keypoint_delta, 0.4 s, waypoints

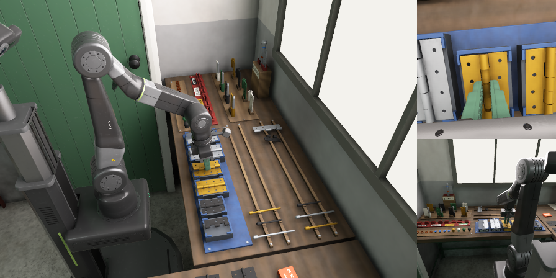R -18 832 842, 11 99 3, 18 1 -98, 11. Base. Camera 881, -1 64 77, 100 2 0

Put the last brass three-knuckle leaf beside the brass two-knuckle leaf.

R505503500497501491493501512 B500500500
